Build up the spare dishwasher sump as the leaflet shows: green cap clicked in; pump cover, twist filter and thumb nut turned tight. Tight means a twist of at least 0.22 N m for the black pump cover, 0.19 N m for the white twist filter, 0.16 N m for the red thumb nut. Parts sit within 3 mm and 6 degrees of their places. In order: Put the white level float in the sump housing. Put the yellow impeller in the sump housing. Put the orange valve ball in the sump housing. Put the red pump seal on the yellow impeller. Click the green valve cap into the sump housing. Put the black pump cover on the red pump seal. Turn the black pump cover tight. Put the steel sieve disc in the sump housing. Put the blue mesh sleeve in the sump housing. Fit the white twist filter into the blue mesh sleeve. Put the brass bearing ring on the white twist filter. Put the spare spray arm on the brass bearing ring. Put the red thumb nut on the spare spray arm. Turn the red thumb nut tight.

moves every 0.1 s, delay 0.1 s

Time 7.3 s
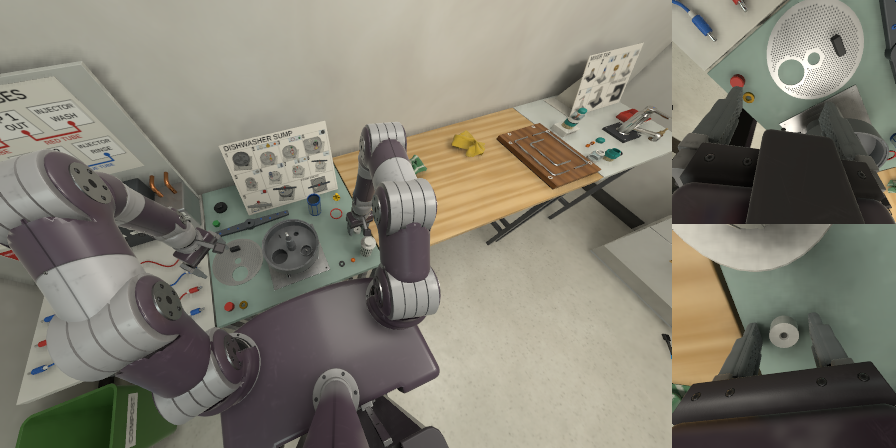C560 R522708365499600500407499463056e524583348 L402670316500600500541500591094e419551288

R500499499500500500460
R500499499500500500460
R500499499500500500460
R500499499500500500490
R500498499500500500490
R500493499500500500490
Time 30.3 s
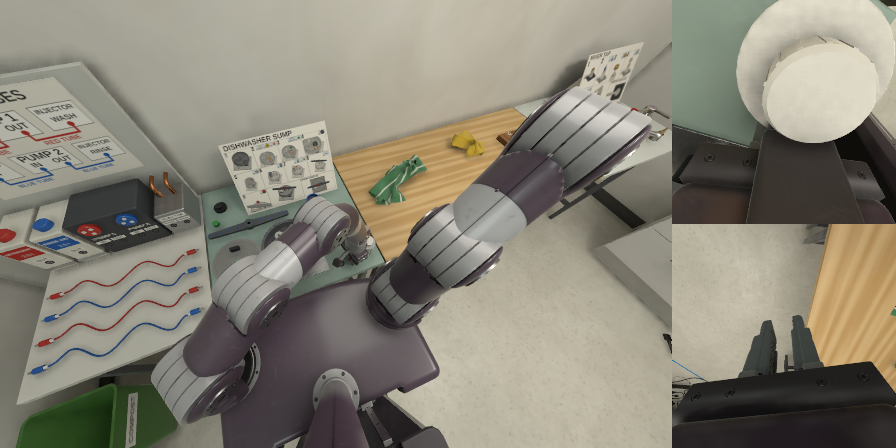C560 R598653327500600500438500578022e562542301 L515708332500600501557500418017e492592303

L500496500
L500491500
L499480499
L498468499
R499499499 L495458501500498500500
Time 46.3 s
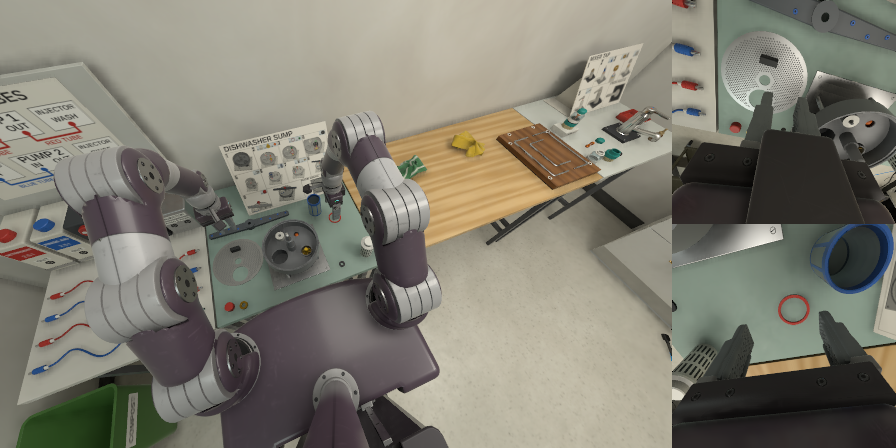C560 R496690379499600499464501593078e510573341 L406670346500600500590500545028e423561302

R505532506
R502521501
R500510499
hold
hold
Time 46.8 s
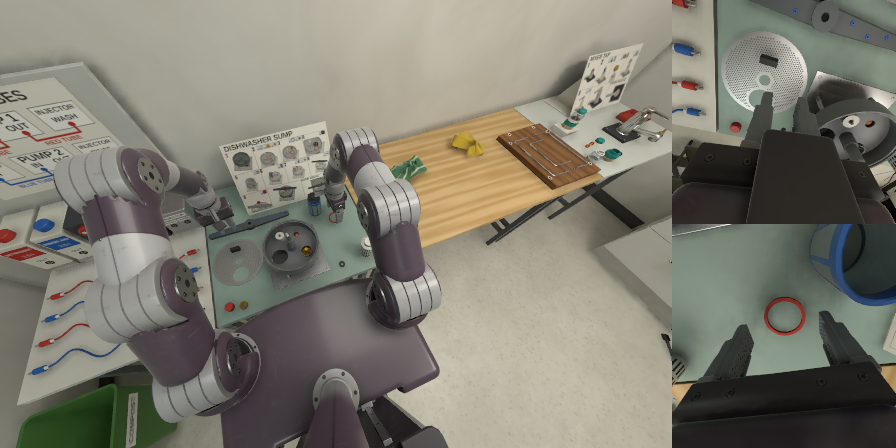C560 R498702382500600499460501592078e510586346 L406670346500600500590500545028e423561302

hold
R500501499
R500503499
R500504499
R500505499501500501500
R500505499
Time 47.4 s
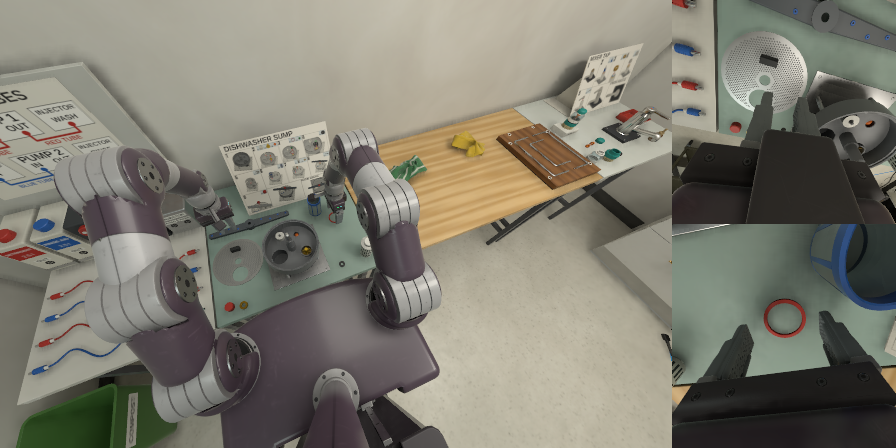C560 R498703382500600500460500592078e510587347 L406670346500600500590500545028e423561302

R501505499
R501505500
R500505500
R500505500
R500505499
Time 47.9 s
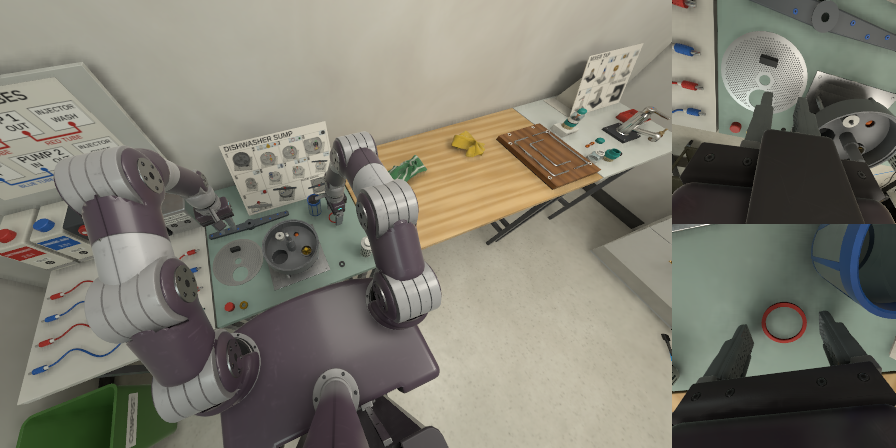C560 R498707382499600500460500592078e510590347 L406670346500600500590500545028e423561302

R500505499
R500504499
R500504499
R500505499
hold
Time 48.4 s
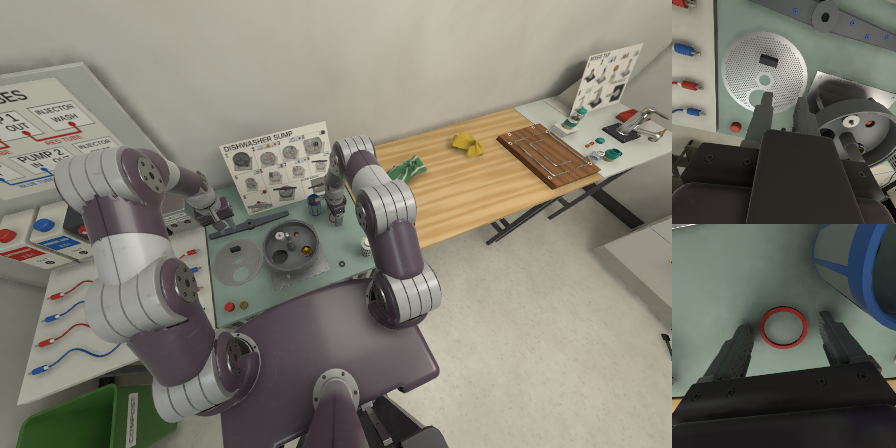C560 R498709382499600500460499592078e510592348 L406670346500600500590500545028e423561302

R500499499
hold
hold
hold
hold
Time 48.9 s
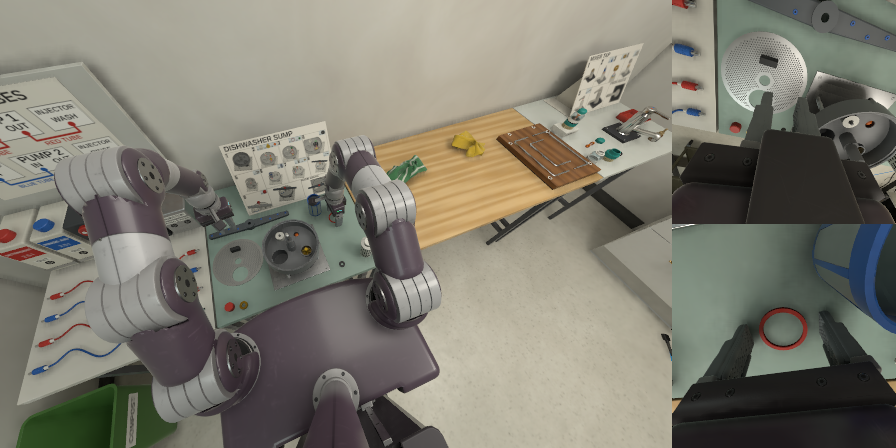C560 R498710382499600500460499592078e510593348 L406670346500600500590500545028e423561302

hold
R501499499500500500460
R501499499500500500460
R500499499500500500460
hold
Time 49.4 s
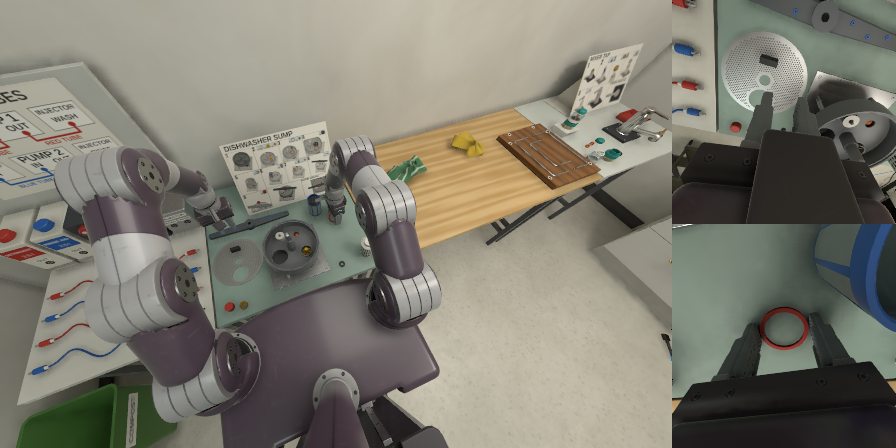C560 R498710382499600500460500592048e510593348 L406670346500600500590500545028e423561302

hold
hold
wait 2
R501493499
R500485499
R500472499
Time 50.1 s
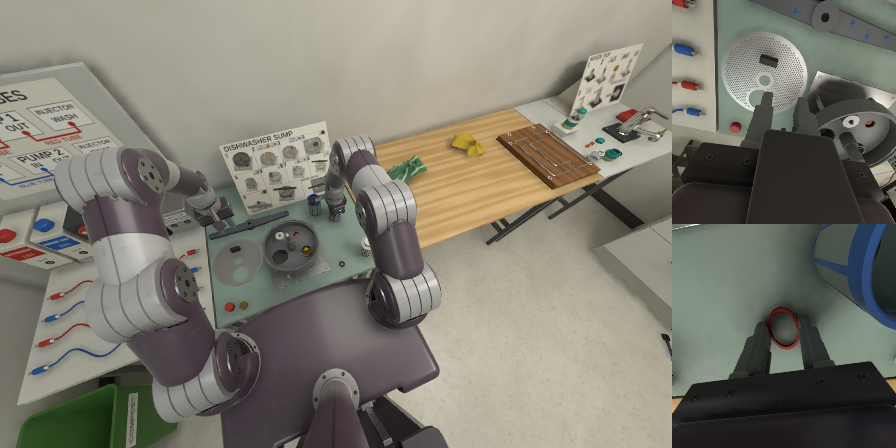C560 R498708382499600500460499592035e510592348 L406670346500600500590500545028e423561302

R499461498500501500500
R497453492500503500500
R493452485500506500500
R487456475500510500500
R483463466499513500500
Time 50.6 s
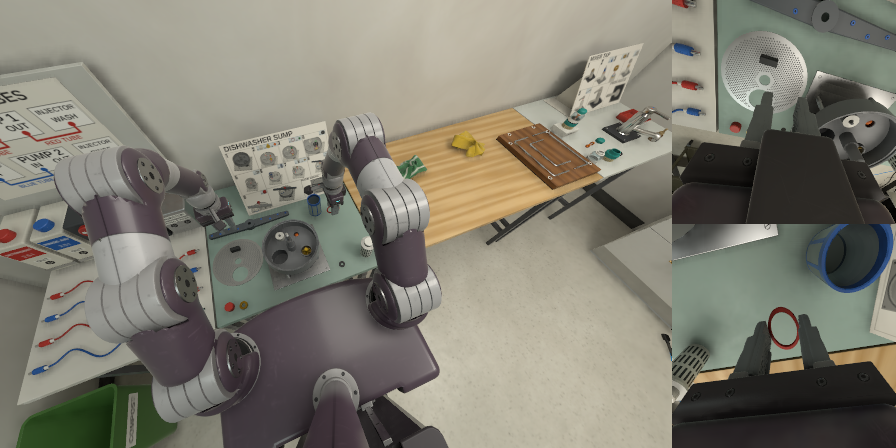C560 R496687378499600501466498594035e510575341 L406670346500600500590500545028e423561302

R479474459499516500500
R476483454499518500500
R475490453499519500500
R475493452498520500500
R475497452499520501500
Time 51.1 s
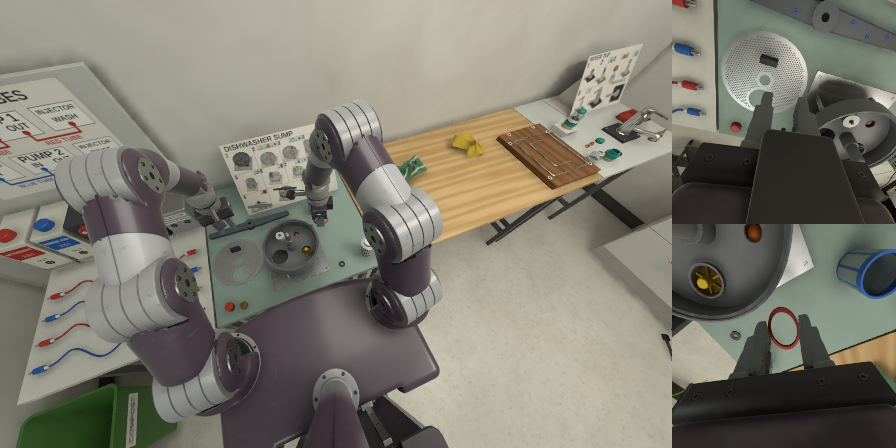C560 R484677357499600502496498600035e504560326 L406670346500600500590500545028e423561302

R475501452499519501500
R479509457499517500500
R483516465499514500500
R490518479499508501500
R496515491499503501500
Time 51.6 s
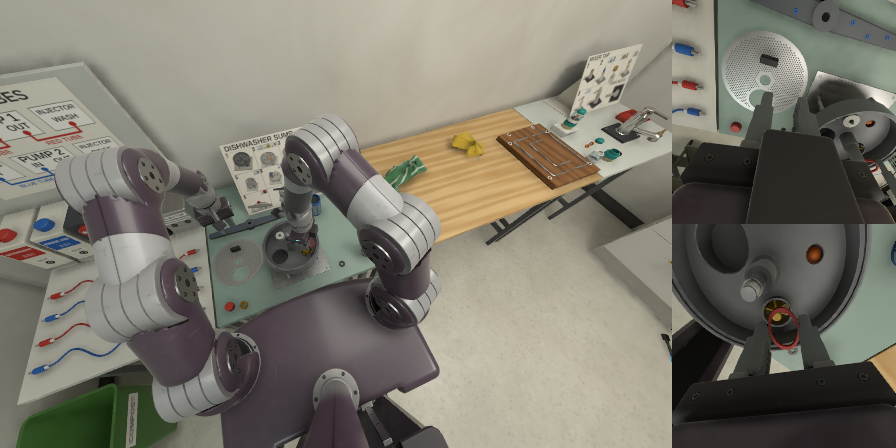C560 R472681336499600501526499597035e495559316 L406670346500600500590500545028e423561303

R500509497
hold
hold
hold
R500500499
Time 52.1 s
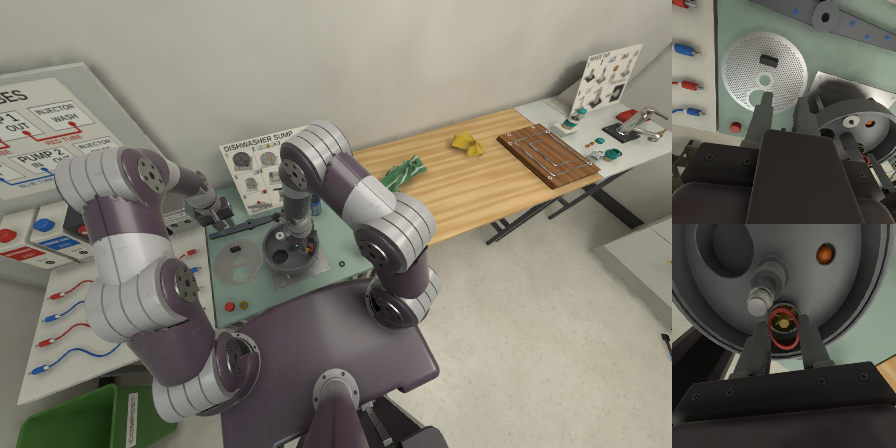C560 R472684335499600501527500596035e492562316 L406670346500600500590500545028e423561302

R500502500
R500503500
R501503500
R501504499
R501505499
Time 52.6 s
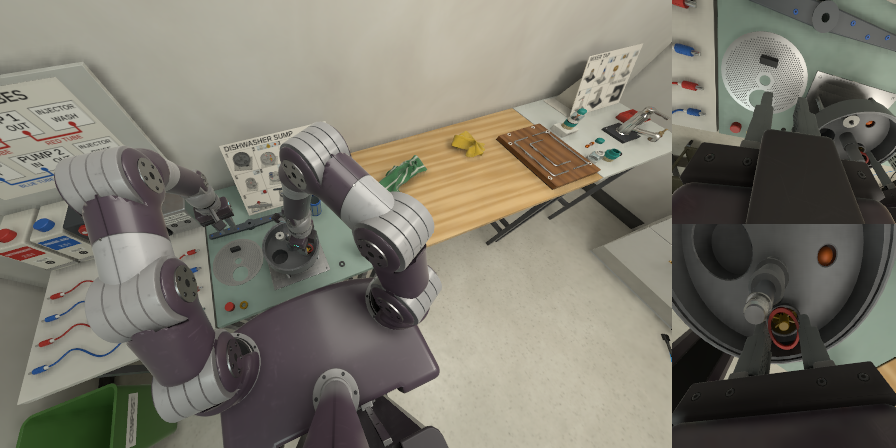C560 R472686335499600500527500596035e492563317 L406670346500600500590500545028e423561302

R500505499
R500505500
R500505500
R501505499
R501505498
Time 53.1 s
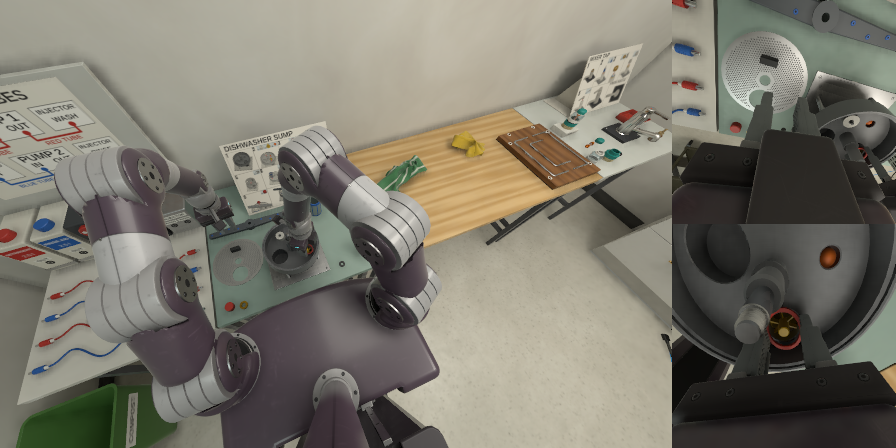C560 R471689335499600500527500596039e490566318 L406670346500600500590500545028e423561302

R501505499
R501505499
R501506500
R501508500
R501508499
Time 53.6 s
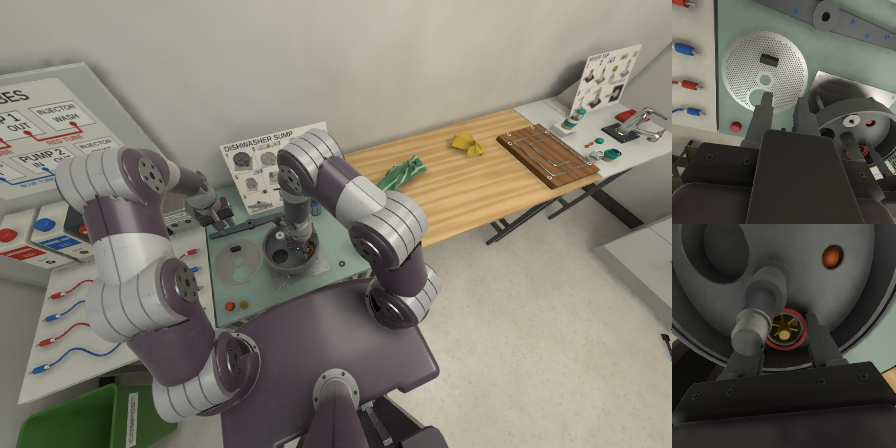C559 R471691336499600501527499596051e489568319 L406670346500600500590500545028e423561303

hold
hold
hold
R501500499500500501510 L498503500500501500523
L493510503500503500500
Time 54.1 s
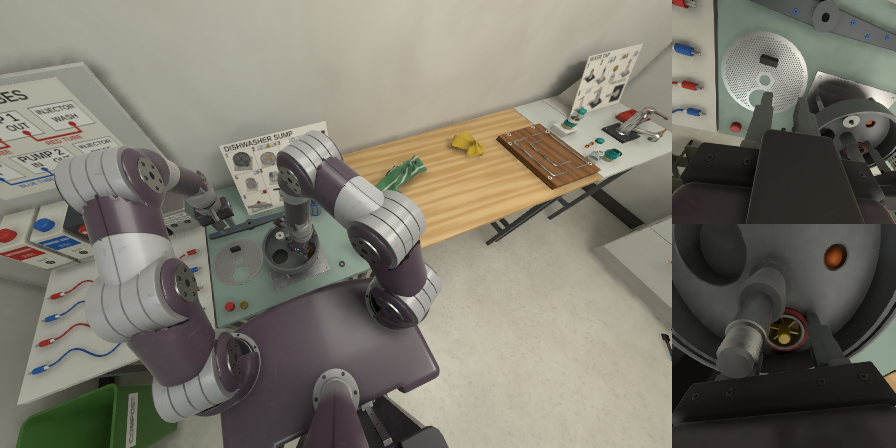C560 R472692335499600501527500596053e489569319 L406670346500600500590500544028e423561303

R500500500500500500500 L501499499500500500500
L505493498
hold
R502499499500500500497
R501499499
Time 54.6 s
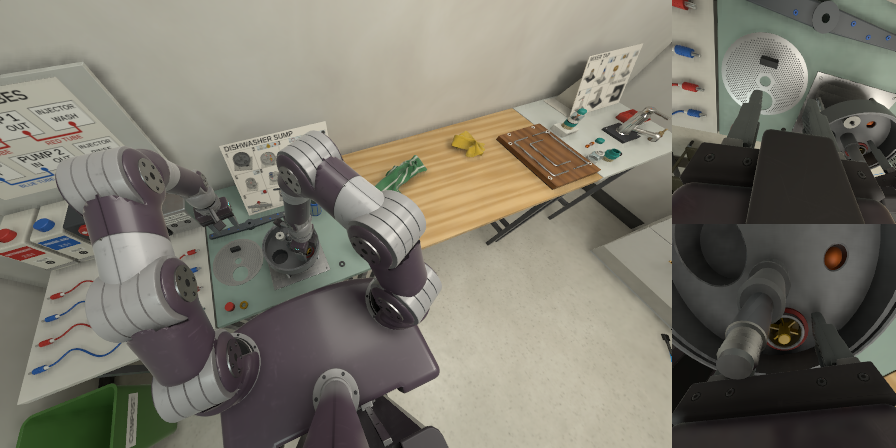C560 R472692335499600501527500596062e489569319 L406670346500600500590500544051e423561303

hold
R500497499
R501495499
R501494499
R501494499500500501503
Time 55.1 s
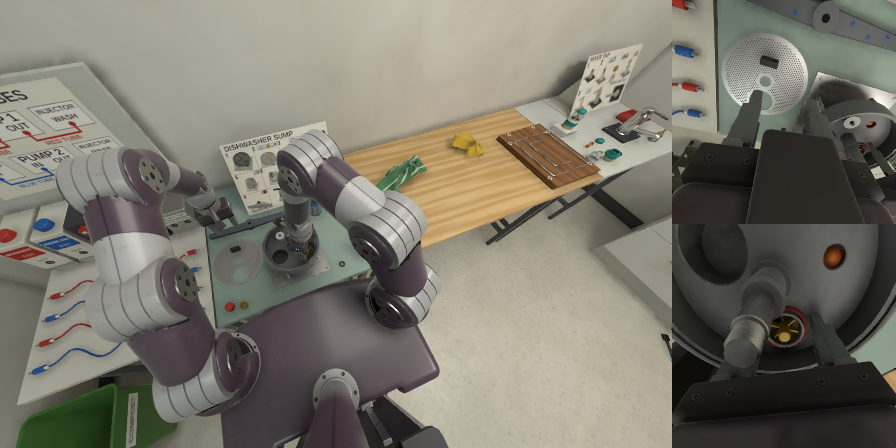C560 R472691335499600500527500596059e489568319 L406670346500600500590500544051e423561303

R501493500
R501493500500500500500
R501494499
R501494499
R501495499
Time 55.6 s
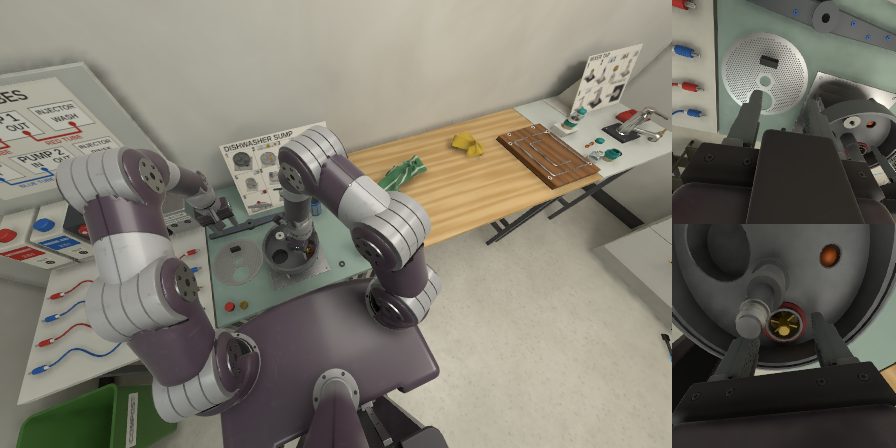C560 R472688335498600500527500596062e491566318 L406670346500600500590500544051e423561303

hold
hold
R500494500 L497503501500501500500
R502486500 L493509502500503500500
R507475501500503500500 L487519505500507500500
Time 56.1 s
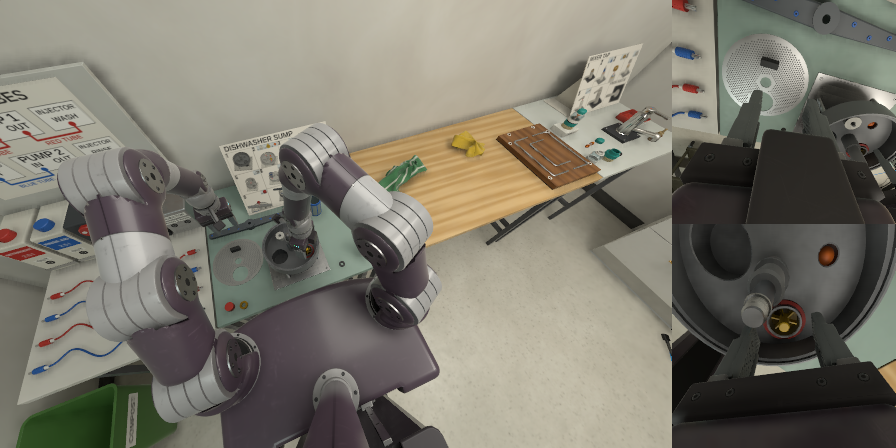C560 R472686335498600501527500596062e491564317 L405672347500600500590500543051e422562303

R515467503500506500500 L481528508501510500500
R528467506500510500500 L475534511501512500500
R539470508500513499500 L473538512501514500500
R546477510499516499500 L474537512501513501500
R549483511499518499500 L477532510501511501500
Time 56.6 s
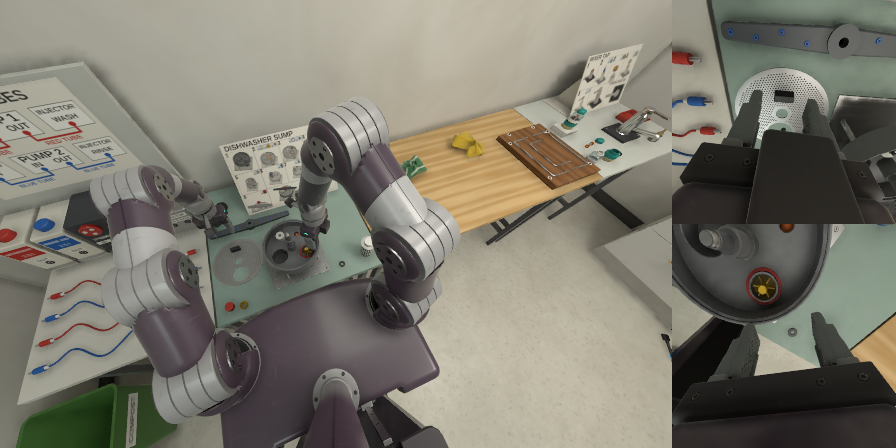C560 R485670338498600501542500591062e504552313 L393688352501600500597499524051e414577310

R551487512500518499500 L483522507501508501500
R551488512500518499500 L490513504501505501500
R551489511500518499500 L495506501
R552489511499519498500
R552489512499519498500
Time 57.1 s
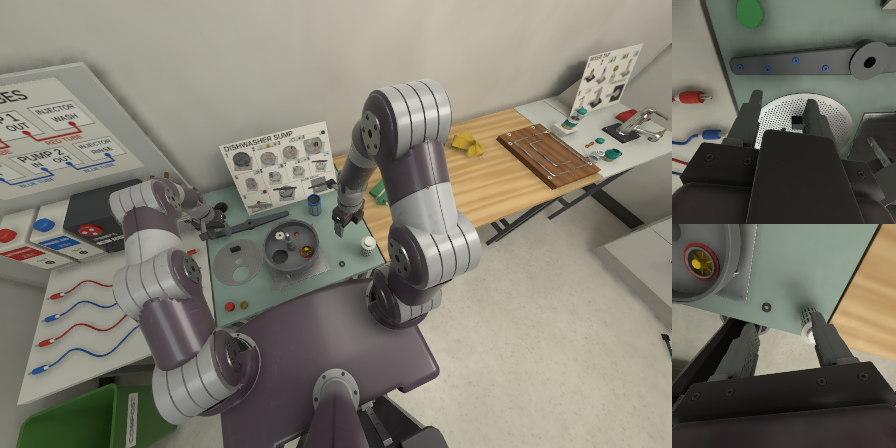C560 R511664345498600501569501572062e521545313 L387697355500600500599500514051e409590312

R551489512500518498500
R551489512500518498500 L501499499500501500500
R551489511500519498500
R552489512500519499500 L500499499500500500500
R551490512500518499500
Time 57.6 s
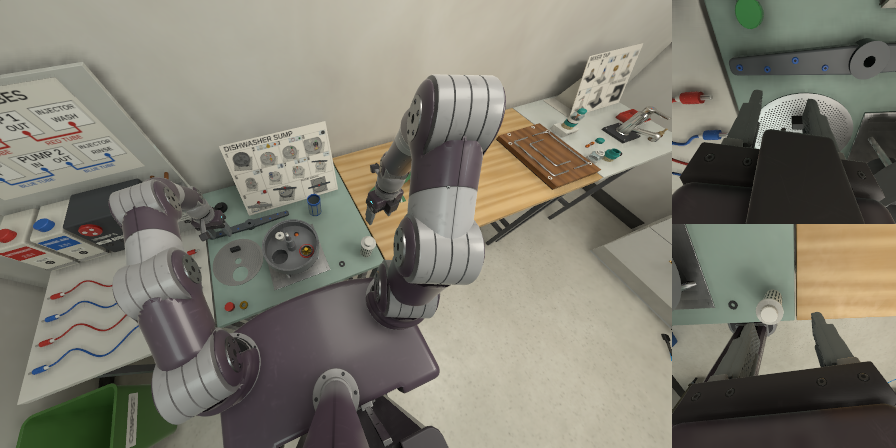C560 R537658351498600500589501545062e534543312 L387697355500600500599500513051e409590312

R548490511500517498500
R541491509499515498500
R530494506499511498500
R520496504500507499500
R510498501
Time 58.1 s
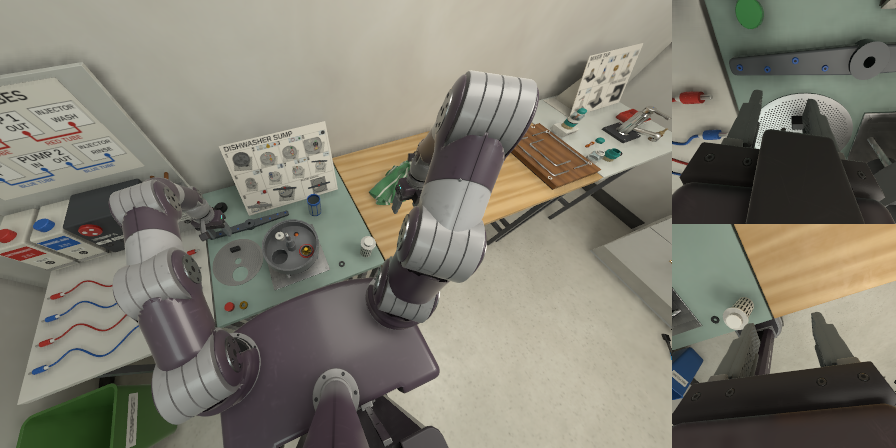C560 R557654356499600500598501520062e544543313 L386697355500600500599500513051e409590312

hold
hold
R500499499500500499500
R500499499
hold
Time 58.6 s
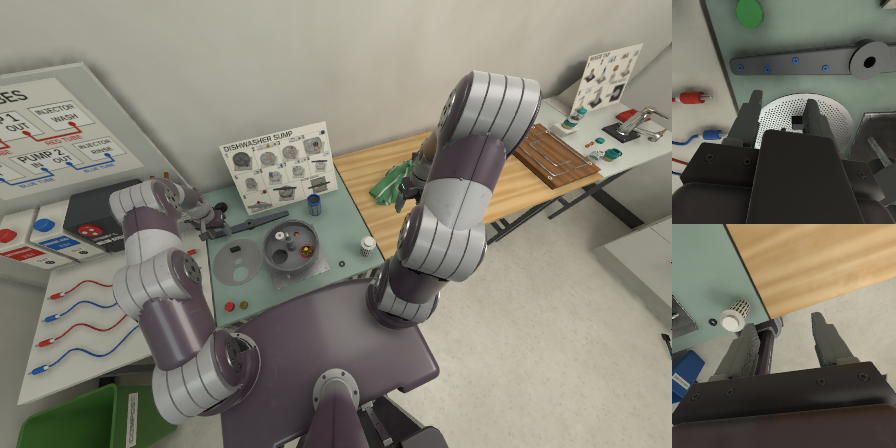C560 R559654357500600500598500519062e545544314 L386697355500600500599500513051e409590312

B501500500
B509503500
B522509501
B533514501
B535514501
